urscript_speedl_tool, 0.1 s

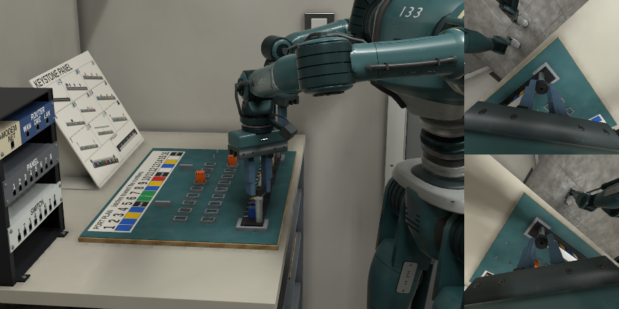R 105 512 1864, 0 100 0, 68 -1 -73, 23. L 44 511 1428, 0 100 0, -88 0 -48, 24. Base. Camera 1487, -1 30 96, 100 2 0

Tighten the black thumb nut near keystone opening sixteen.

speedl(in_tool([0.000, 0.000, 0.000, -0.02, -0.02, 0.04]), a=5) # right
rq_move(254) # right
speedl(in_tool([0.000, 0.000, 0.000, 0.00, 0.00, 0.00]), a=5) # left
rq_move(255) # left
set_base([0.000, 0.000, 0.00])
